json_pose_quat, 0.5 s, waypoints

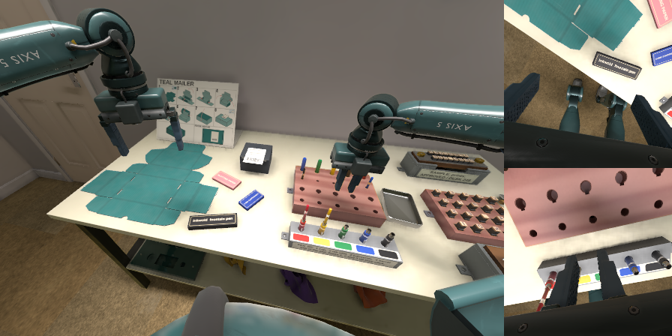R 417 -330 153, 0 0 -100, -39 -92 0, 23. L 506 139 281, 0 0 -100, 0 -100 0, 110. Base. Camera 113 -16 514, 76 -14 -64, -19 -98 0
{"right": {"position": [0.417, -0.330, 0.153], "rotation": [0.001, -0.980, 0.198, 0.002], "gripper": 0.023}, "left": {"position": [0.506, 0.139, 0.281], "rotation": [0.000, 1.000, 0.000, 0.001], "gripper": 0.110}, "base": [0.000, 0.000, 0.000]}

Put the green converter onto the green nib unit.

{"right": {"position": [0.507, -0.442, 0.107], "rotation": [-0.001, -0.980, 0.198, -0.001]}}
